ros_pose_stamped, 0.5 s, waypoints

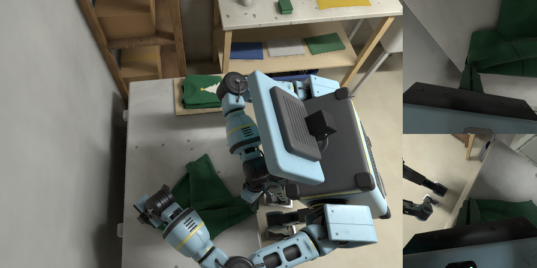R 302 159 885, -10 40 -91, 66 71 25, 4. L 724 211 891, 46 6 -88, -71 62 -33, 2. Base. Camera 467 416 1940, 4 -47 -88, -100 -4 -3
right_pose: {position: {x: 0.3017, y: 0.1588, z: 0.8851}, orientation: {x: -0.336, y: -0.918, z: -0.177, w: 0.117}}
right_gripper: {position: 0.0040}
left_pose: {position: {x: 0.7236, y: 0.2114, z: 0.8907}, orientation: {x: -0.427, y: 0.872, z: -0.079, w: 0.227}}
left_gripper: {position: 0.0025}
base: {forward: 0.0000, left: 0.0000, turn_left: 0.000}

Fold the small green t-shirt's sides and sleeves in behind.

right_pose: {position: {x: 0.3021, y: 0.1584, z: 0.8796}, orientation: {x: -0.336, y: -0.918, z: -0.177, w: 0.117}}
right_gripper: {position: 0.0059}
left_pose: {position: {x: 0.7243, y: 0.2118, z: 0.8901}, orientation: {x: -0.428, y: 0.871, z: -0.080, w: 0.230}}
left_gripper: {position: 0.0019}
base: {forward: 0.0000, left: 0.0001, turn_left: 0.000}
